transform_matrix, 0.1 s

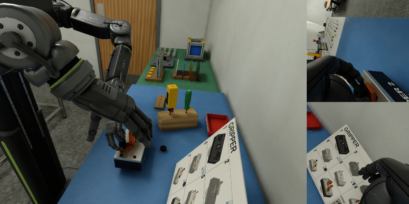R 555 -362 348, 0 0 -100, 97 26 0, 81, tips 13 -10 103, 18 89 104, 3 90 105, -11 90 102, -24 88 86. L 474 -147 109, 46 -6 -89, 15 99 1, 25, tips 13 -23 104, 20 -61 105, 5 -61 105, -8 -33 55, -18 -33 49. Base. Camera 653 -596 570, -13 85 -51, 99 16 3
right matrix: -0.260 0.966 -0.001 0.555 0.966 0.260 -0.002 -0.362 -0.001 -0.002 -1.000 0.348; gripper: 0.081; thumb: 0.013 -0.010 0.103; index: 0.018 0.089 0.104; middle: 0.003 0.090 0.105; ring: -0.011 0.090 0.102; little: -0.024 0.088 0.086
left matrix: -0.877 0.153 0.456 0.474 0.141 0.988 -0.060 -0.147 -0.460 0.012 -0.888 0.109; gripper: 0.025; thumb: 0.013 -0.023 0.104; index: 0.020 -0.061 0.105; middle: 0.005 -0.061 0.105; ring: -0.008 -0.033 0.055; little: -0.018 -0.033 0.049
base: 0.000 0.000 0.000

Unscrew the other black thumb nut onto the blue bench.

right matrix: -0.260 0.966 -0.001 0.555 0.966 0.260 -0.002 -0.362 -0.001 -0.001 -1.000 0.348
left matrix: -0.889 -0.049 0.456 0.475 -0.041 0.999 0.026 -0.149 -0.457 0.004 -0.890 0.110; gripper: 0.006; thumb: 0.014 -0.037 0.100; index: 0.019 -0.055 0.104; middle: 0.005 -0.055 0.103; ring: -0.008 -0.034 0.052; little: -0.018 -0.033 0.048
